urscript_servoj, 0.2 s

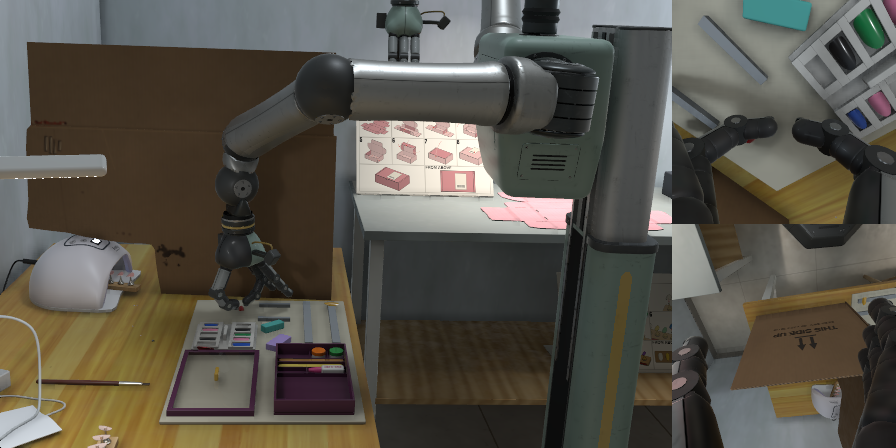R joints 10 135 43 138 -72 65 75, 279 -251 433, 0 0 -100, 0 100 0, 126, tips 0 -75 145, 23 74 147, 0 74 147, -23 74 147. L joints 94 15 -117 79 -64 11 22, 573 88 31, -3 -3 -100, 68 74 -4, 11, tips 0 15 129, 23 -98 133, 0 -13 131, -23 -98 133. Torso joints 681. Base. Camera 385 1426 565, 1 -96 -27, -100 -2 3
servoj([0.1673, 2.3583, 0.7444, 2.4168, -1.2573, 1.1371, 1.3093]) # right
rq_move(0) # right
set_thumb([0.000, -0.075, 0.145]) # right
set_index([0.023, 0.074, 0.147]) # right
set_middle([0.000, 0.074, 0.147]) # right
set_ring([-0.023, 0.074, 0.147]) # right
servoj([1.6426, 0.2651, -2.0481, 1.3779, -1.1184, 0.1889, 0.3904]) # left
rq_move(234) # left
set_thumb([0.000, 0.015, 0.129]) # left
set_index([0.023, -0.098, 0.133]) # left
set_middle([0.000, -0.013, 0.131]) # left
set_ring([-0.023, -0.098, 0.133]) # left
set_torso([0.681])
set_base([0.000, 0.000, 0.0000])

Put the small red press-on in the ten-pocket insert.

servoj([0.1678, 2.3572, 0.7442, 2.4172, -1.2572, 1.1372, 1.3097]) # right
servoj([1.6693, 0.1656, -2.1159, 1.3294, -1.0721, 0.2455, 0.1011]) # left
rq_move(233) # left
set_index([0.023, -0.103, 0.129]) # left
set_ring([-0.023, -0.102, 0.129]) # left
set_base([0.000, 0.000, -0.0003])
